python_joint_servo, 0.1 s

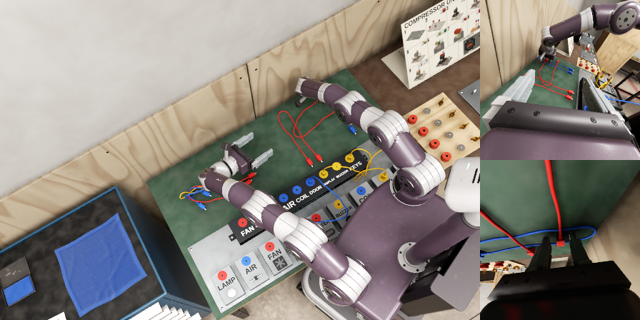R joints 15 71 32 28 137 -57 -65, 540 -451 17, -14 -56 -82, 97 -24 0, 37. L joints -1 61 32 36 -105 -90 -121, 553 -32 213, -17 -96 -20, -98 14 16, 94. Torso joints 798. Base. Camera 85 398 1554, 33 -23 -91, -76 -64 -12
right.servo_j([0.265, 1.234, 0.554, 0.489, 2.392, -0.994, -1.133])
right.gripper.move(0.037)
left.servo_j([-0.010, 1.060, 0.560, 0.625, -1.834, -1.570, -2.103])
left.gripper.move(0.094)
torso.move(0.798)
base.move(0.000, 0.000, 0.000)

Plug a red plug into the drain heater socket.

right.servo_j([0.265, 1.244, 0.564, 0.463, 2.394, -0.997, -1.138])
left.servo_j([-0.011, 1.059, 0.544, 0.643, -1.835, -1.570, -2.103])
torso.move(0.796)
